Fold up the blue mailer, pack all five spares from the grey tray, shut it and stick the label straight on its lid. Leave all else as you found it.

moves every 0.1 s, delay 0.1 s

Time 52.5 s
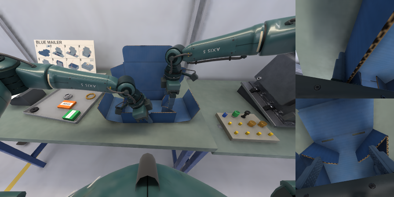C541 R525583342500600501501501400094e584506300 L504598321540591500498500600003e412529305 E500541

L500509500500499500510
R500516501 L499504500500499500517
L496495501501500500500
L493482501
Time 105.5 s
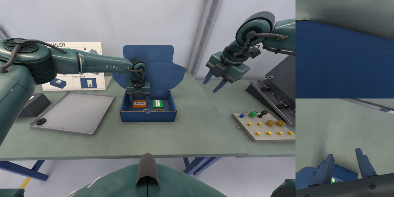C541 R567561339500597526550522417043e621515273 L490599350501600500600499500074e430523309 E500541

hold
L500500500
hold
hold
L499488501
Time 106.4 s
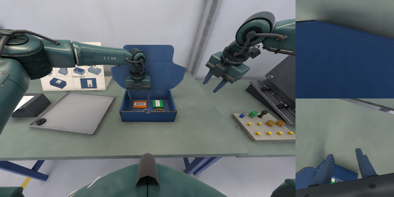C541 R567561339500597526550522417043e621515273 L489586350500600500600500500084e430519308 E500541

L467466482499493500485e466477482
L454481477500491500500e455483477
L446494473500488500491e448491473
L442501475499481500500e448497470
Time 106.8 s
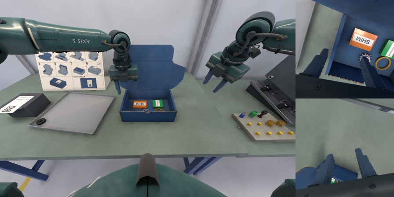C541 R567561339500597526550522417043e621515273 L473573342500600501599500511061e416509300 E500541

L441503480499474500500e452501469
L443504485499469500500e457504468
L444504489499466500500e463506468
L444504490499465500500e467508468
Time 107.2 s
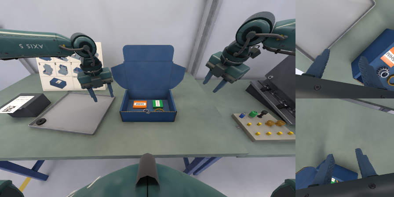C541 R567561339500597526550522417043e621515273 L448574334500600500586499550059e394509286 E500541

L445503490500465501500
L445503490500465501500
L445503491500466500500e473523469
L444504491499465500500
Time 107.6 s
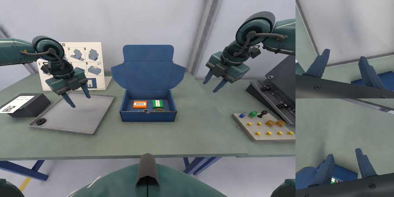C541 R567561339500597526550522417043e621515273 L424575330500600500548500588059e380514271 E500541

L445504491499465501500
L446503491500465501500e484523473
L445502491500465501500
L444503490500466501500
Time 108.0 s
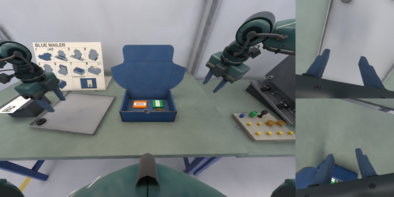C541 R567561339500597526550522417043e621516273 L399577326500600500496500600059e371525258 E500541

L445503491500466501500
L448507491500467501500
L455512492500471501500
L473520496500483500500
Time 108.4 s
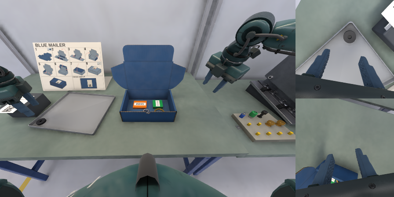C541 R568561339500597526550522417043e621515273 L376580321500600500447500585059e367532248 E500541

L490524499500494500500
L499517500
hold
hold
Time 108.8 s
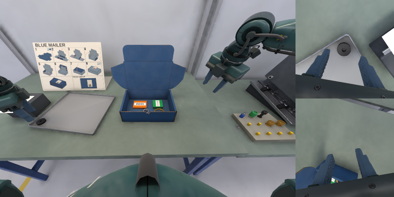C541 R568561339500597526550522417043e621515273 L371587321500600500439501579059e367535246 E500541

hold
hold
L504505501500500500493
L507511502500500500486
L508517502
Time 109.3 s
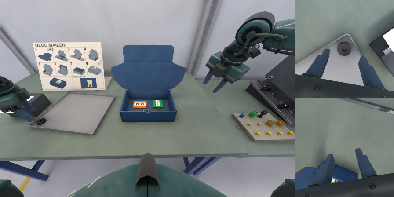C541 R567561339500597526550522417043e621515273 L372588321500600500439500579058e367535246 E500541

L507521502
L503521501
L500518500501500500484
L500510499
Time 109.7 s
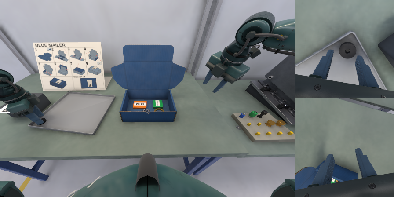C541 R567561339500597526550522417043e621515273 L374597322500600500439500579041e367536247 E500541

L500504499
hold
hold
L500500499499500500516
L500496499
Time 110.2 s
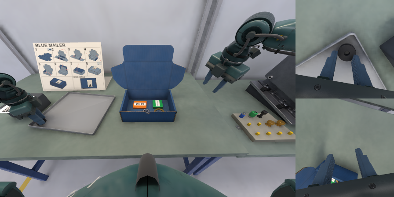C541 R567561339500597526550522417043e621516273 L374598322500600501439499579030e367536247 E500541

L499495501
L498497503
L499503502
L499507500
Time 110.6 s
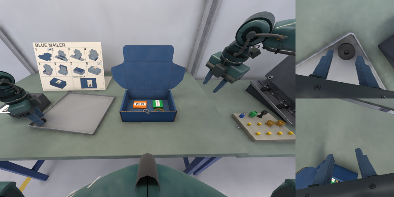C541 R567561339500597526550522417043e621515273 L374597322500600500439500579046e367536248 E500541

L500506500
L500504500
hold
hold
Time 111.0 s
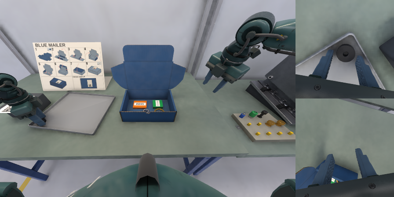C541 R568561339500597526550522417043e621515273 L374599322500600500439500579046e367536248 E500541

L500500500500500500483
hold
hold
hold
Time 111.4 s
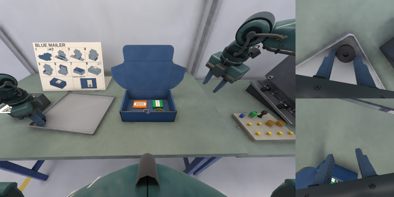C541 R567561339500597526550522417043e621515273 L374600322500600500439500579035e367536248 E500541

hold
hold
L500487500
L501473501500501500500
L509462502500506500500
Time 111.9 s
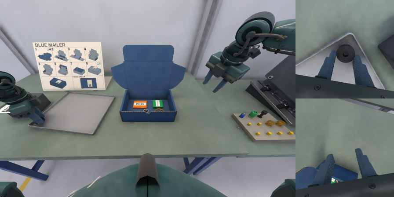C541 R568561339500597526550522417043e621515273 L374596322500600500439500579034e367536248 E500541

L520458503500513500500
L535470505499522500500
L547486508499530500500
L552494509500534500500
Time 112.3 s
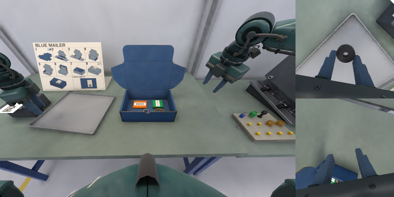C541 R567561339500597526550522417043e621515273 L385581324499600500461500592034e368533250 E500541

L553495509500535499500e509484523
L553494508500535499500
L553494509500534499500
L553496509500534499500
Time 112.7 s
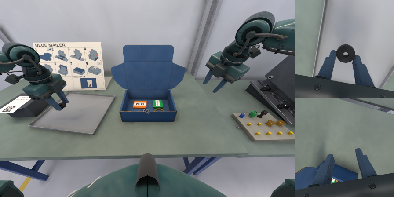C541 R567561339500597526550522417043e621515273 L409579328500600500514500599034e372526261 E500541

L553496508500534500500
L553494508500535500500
L553494509500534499500e525487532
L553495509500534499500e529486532
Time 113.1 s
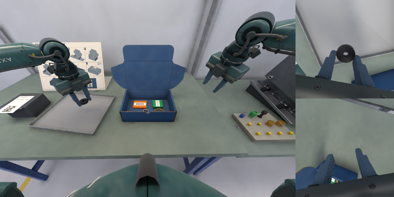C541 R567561339500597526550522417043e621515273 L433576332500600500563500578034e380521275 E500541

L552495509500534500500
L554495508500535500500
L555495507500533500500
L557497502500528500500e539494527
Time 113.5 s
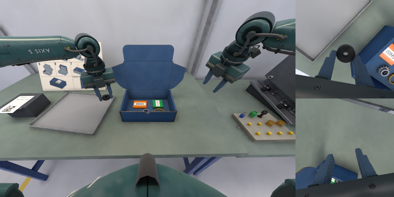C541 R567561339500597526550522417043e621515273 L456574335499600500594501535034e394516289 E500541

L558500496500523499500e539494523
L551508493500517499500
L537518494501511499500
L521527497501506499500
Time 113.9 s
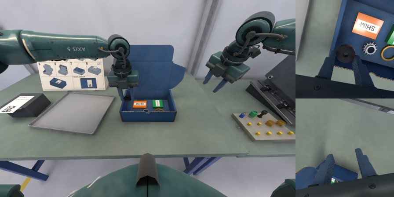C541 R567561339500597526550522417043e621515273 L480576334500600500600500504034e411515300 E500541

L507531499500502500500
L501532499
L499531500
L499529500
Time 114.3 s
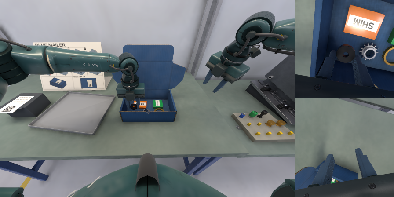C541 R567561339500597526550522417043e621515273 L483590333500600500600500500034e416521304 E500541

L500526500e502509503
L500517500
L500509500500500500511
L500504500
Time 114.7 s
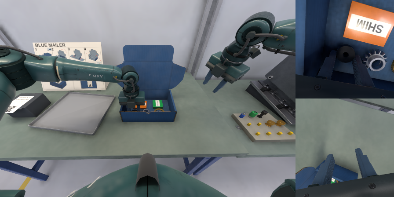C541 R567561339500597526550522417043e621515273 L483599333500600500600500500034e416525305 E500541

hold
hold
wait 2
R493490501501503501500 L500487500
R485479502501506502500 L500472500
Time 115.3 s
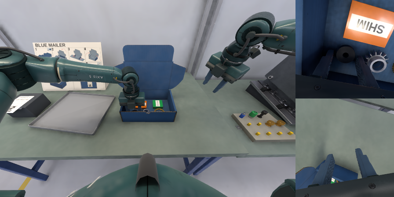C541 R568561339500597526550522417043e621516273 L483600333500600500600500500045e416526306 E500541

R477467503502509503500 L499456500
R472459505503511503500 L498446501500498499497
R468454506503513504500e474471511 L491444502500489498500
R466452505503514504500e470469510 L482449503501479496500e481477482
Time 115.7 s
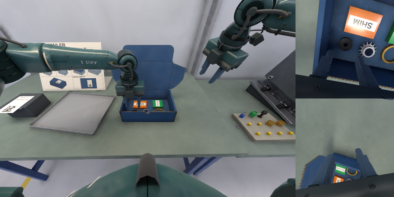C541 R558547341499596529538527412043e615509277 L483582333501600500600499501043e414519303 E500541

R466451505503514504500e468471510 L475460504501472494500e473483479
R464452507503514505500e465472510 L470470505501467493496e470490478
R459460512503512504500e459475513 L469475505501465492500e470494477
R454471517502510503500e453480516 L469476506501466492500e473495477
